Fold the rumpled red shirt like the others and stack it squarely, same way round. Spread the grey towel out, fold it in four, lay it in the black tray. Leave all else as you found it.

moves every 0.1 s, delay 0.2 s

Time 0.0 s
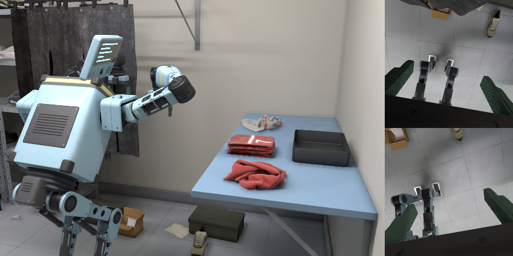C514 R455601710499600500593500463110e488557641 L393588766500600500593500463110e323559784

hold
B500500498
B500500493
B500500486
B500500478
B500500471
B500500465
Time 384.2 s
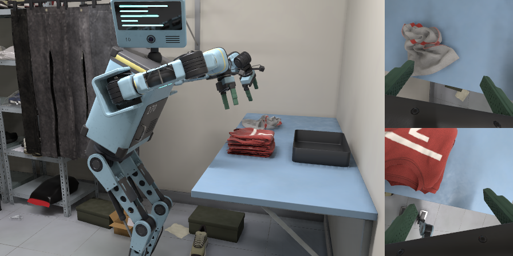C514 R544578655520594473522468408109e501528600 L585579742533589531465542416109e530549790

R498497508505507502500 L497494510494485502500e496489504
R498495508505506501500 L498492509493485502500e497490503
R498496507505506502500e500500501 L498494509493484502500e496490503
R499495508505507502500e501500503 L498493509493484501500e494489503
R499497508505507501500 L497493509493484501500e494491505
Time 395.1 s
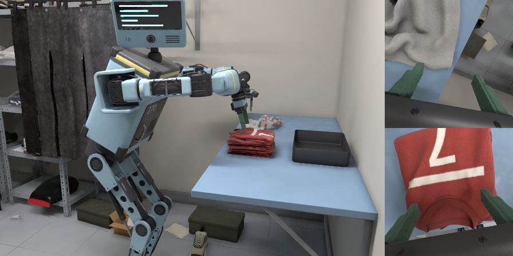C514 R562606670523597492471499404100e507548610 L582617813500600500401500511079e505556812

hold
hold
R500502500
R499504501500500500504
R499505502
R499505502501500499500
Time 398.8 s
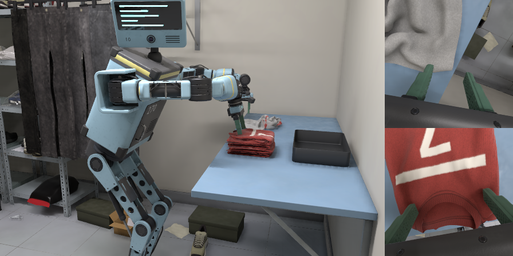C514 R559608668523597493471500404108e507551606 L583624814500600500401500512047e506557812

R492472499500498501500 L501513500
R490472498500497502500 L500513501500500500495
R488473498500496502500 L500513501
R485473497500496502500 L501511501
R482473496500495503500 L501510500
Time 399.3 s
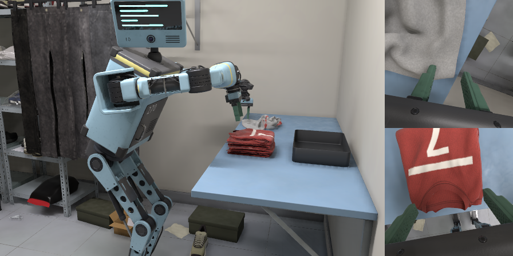C514 R554593667521598494476499403108e505542604 L583631814500600500401500512042e508559811

R481474496501494504500 L500508500500500500495
R479474495501494504500 L500507500
R477476495501493504500 L500505500
R480481496501494503500e494488490 L500503500
R485487497500496502500
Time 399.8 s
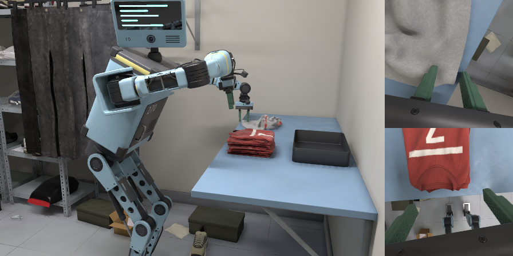C514 R543578665516599497488499401108e503535598 L583635814500600500401500512037e509560810

R492494498500498502500
R498499500500499501500
R500500500
R500500500
hold
L500501500
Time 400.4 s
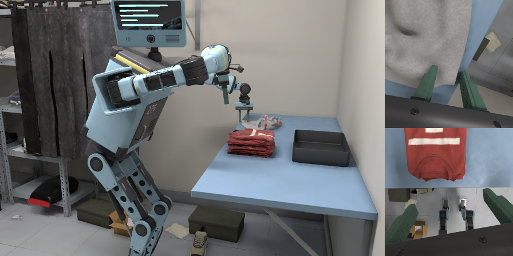C514 R539575664514599498492499400108e501533596 L583636814500600500401500512037e509560810

L500503500
L500503500
L500503500500500500494
hold
L500503500
hold
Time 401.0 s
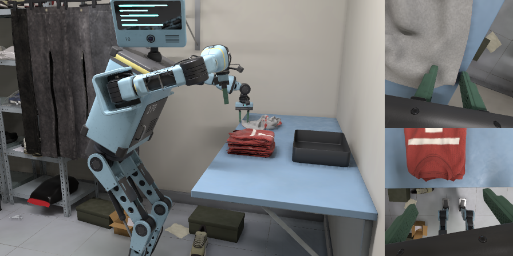C514 R539575664514599498492499400108e501533596 L583636814500600500401500512031e509560810

L499504500500500500495
hold
L499503500500500501496
hold
L499503501500500501495
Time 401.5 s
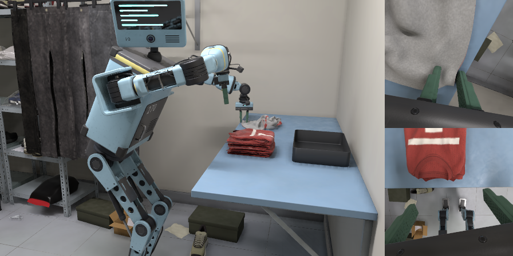C514 R539575664514599498492499400108e501533596 L583636814501600500401501512023e509560810

hold
L498504501500500501494
hold
L498504501500500501494
hold
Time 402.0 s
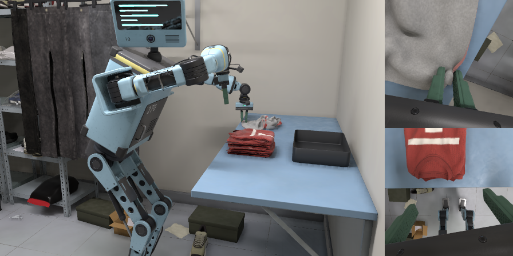C514 R539575664514599498492499400108e501533596 L584636814501600500401501512015e509560810

L499503501500500501493
hold
L498504500500500501494
L498504500500500501494
L499504501500499501494
L499503501
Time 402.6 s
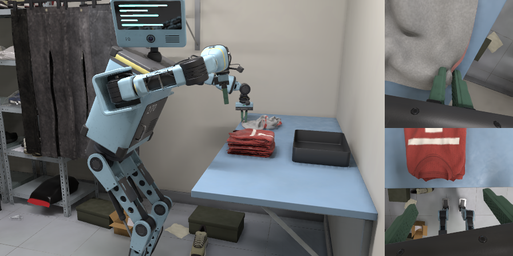C514 R539575664514599498492499400108e501533596 L583636814501600500401501512011e509560810

L498503501500500501500
hold
hold
R501499500500498499500 L499496498500500500500
R502498500499496498500 L500486494500501499500
R503496500499493497500 L502474490500502497500
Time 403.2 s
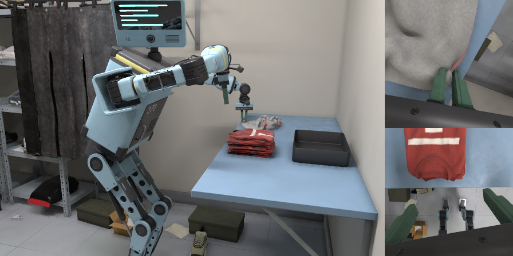C514 R539575664514599498493499400108e501533596 L583636814501600500401501512011e509560810

R504495500498491496500 L503466487500502495500
R504495499498491496500 L504463486499502494500
R503496500498490495500 L504463485498502495500
R504497500499490495500 L505463485498502494500
R504497500499491495500 L505464484499502493500
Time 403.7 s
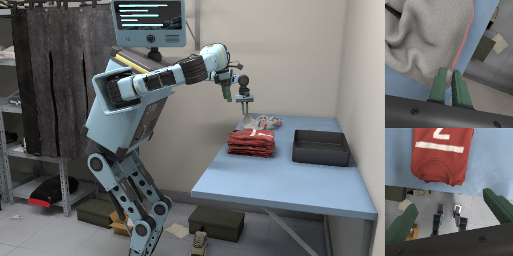C514 R541572664522598498509496400108e501532595 L585618807510600498402510516011e503556814

R503497500499490494500 L505464483498502493500
R502497501499489493500 L507464483497502492500
R503498502499490493500 L507464483497502492500
R503498502499490493500 L508463482497502491500
R503498502499489493500 L508464482496502491500
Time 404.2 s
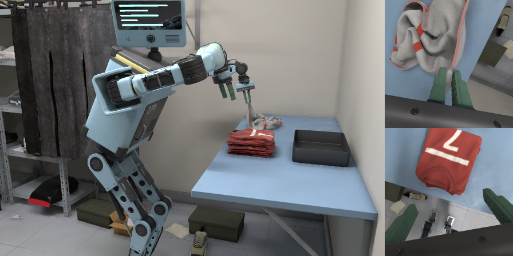C514 R543571664533594501527492404108e500531592 L588598798524597494405525519011e500554815

R503498501500489492500 L507464481496502491500
R502498502500490492500 L506465481496502491500
R502498502500490493500 L505464480496502491500
R503498502500490494500 L504464480496502492490
R503498502501491494500 L503465480497502492500
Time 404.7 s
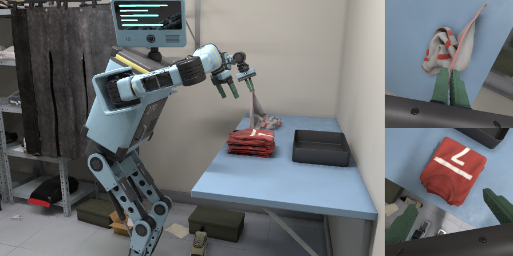C514 R544570665546589508544486411108e498533588 L592578787540591486411542520006e500552815

R503498502501491494500 L503465479497502492500
R503498503502491494500e496502491 L502465479496501492500
R503498503502490494500 L501464478495500492500e503494497
R503498503503490495500 L500465478495500492500e503492497
R503498504503490495500 L500464477496501491500e504492496
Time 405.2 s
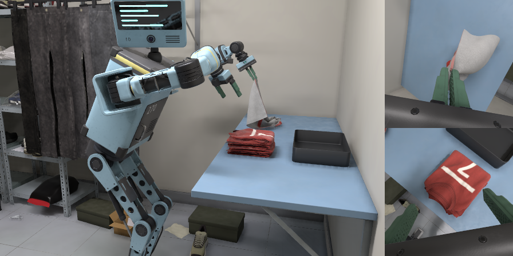C514 R546569666553583518556483419108e497534584 L593561777551584480418554519005e502551814

R503500503503490495500 L500467477496500492500e506494496
R503498504504491495500 L499465477495500492500e507492495
R503497504504491495500 L499466476495500493500
R503498504504492496500 L498467475495500493500
R503498503504493496500 L497468475496499494500
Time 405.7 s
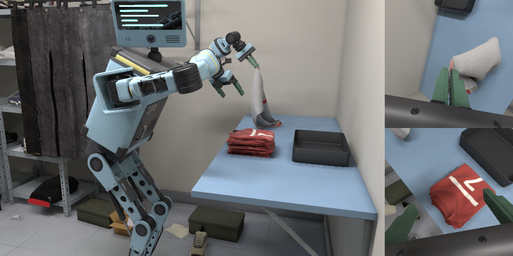C514 R548567669556576534569481430108e495539578 L593540763563572472428568513005e506546811

R503498503503493496500 L496469475496499494500
R503498503503494496500 L495470474495500494500
R503498503504494496500 L495470474495500495500
R503498503504494497500 L495470473496499495500
R503498503503495497500 L495472471496499495500e510485488
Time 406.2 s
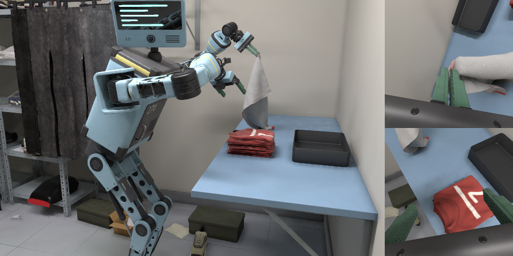C514 R549566670556569546576480438108e493544574 L591522749571563467436576506005e512540806

R503498504503495497500 L494472471495499495500e509484488
R503498504503495497500 L493472471495499496500e510484486
R504498503504495497500 L493472470495499496500
R503499503504496497500 L493474469496499496500
R503497503503496497500 L492474470496499496500
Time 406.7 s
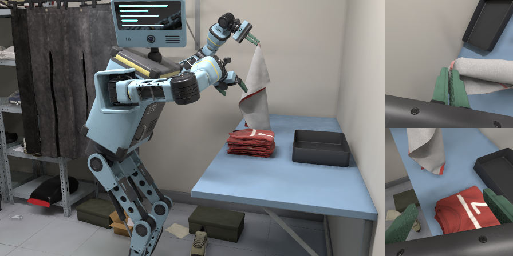C514 R551565672555563555580479444108e493547573 L588509735576555465441581499005e516534801

R502498503502497498500 L493480475496499497500
R502499503502498499500 L495486483497499498500
L498493491
hold
hold
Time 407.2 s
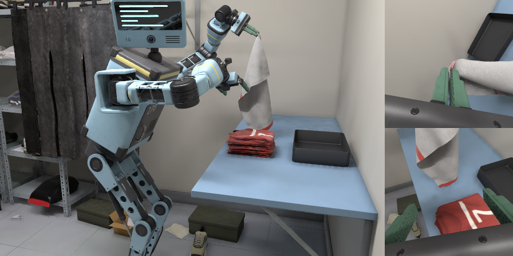C514 R552564674554558561582479447108e493551572 L584498721579549463445583493005e521526792

hold
hold
hold
hold
hold
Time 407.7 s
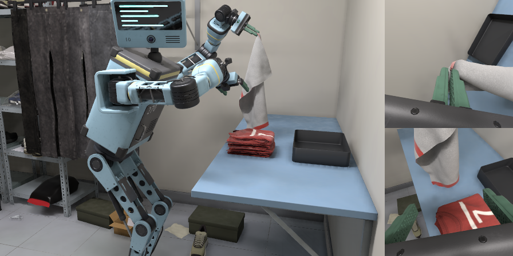C514 R552564674554558561582479447108e493551572 L584498721579549463445583493005e521526792

hold
hold
hold
hold
hold
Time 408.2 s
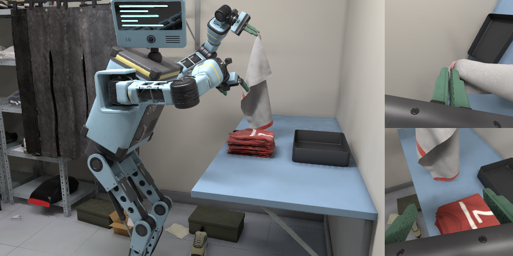C514 R552564674554558561582479447108e493551572 L584498721579549463445583493005e521526792

hold
hold
hold
hold
hold
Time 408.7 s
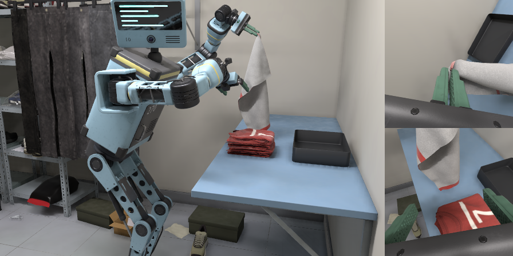C514 R552564674554558561582479447108e493551572 L584498721579549463445583493005e521526792

hold
hold
hold
hold
hold
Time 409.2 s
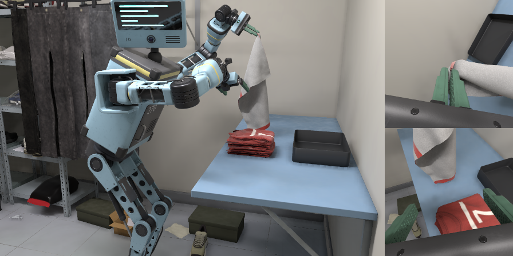C514 R552564674554558561582479447108e493551572 L584498721579549463445583493005e521526792

hold
hold
hold
hold
hold
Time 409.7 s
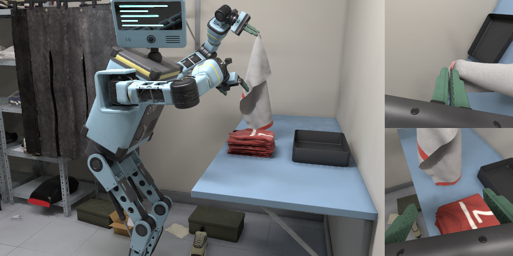C514 R552564674554558561582479447108e493551572 L584498721579549463445583493005e521526792

hold
hold
hold
hold
hold
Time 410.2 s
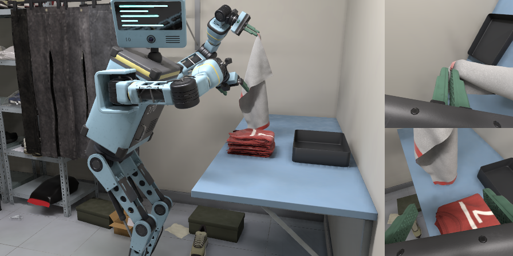C514 R552564674554558561582479447108e493551572 L584498721579549463445583493005e521526792

hold
hold
hold
hold
hold
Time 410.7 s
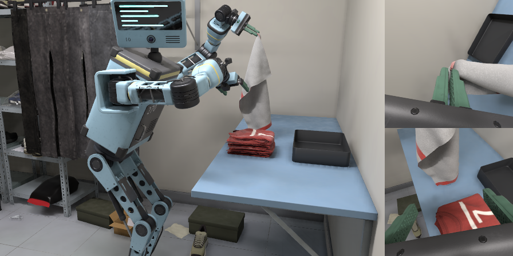C514 R552564674554558561582479447108e493551572 L584498721579549463445583493005e521526792

hold
hold
hold
hold
hold
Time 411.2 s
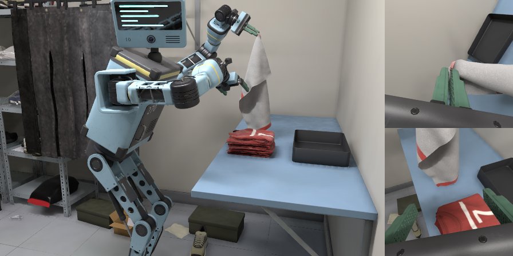C514 R552564674554558561582479447108e493551572 L584498721579549463445583493005e521526792

hold
hold
hold
hold
hold
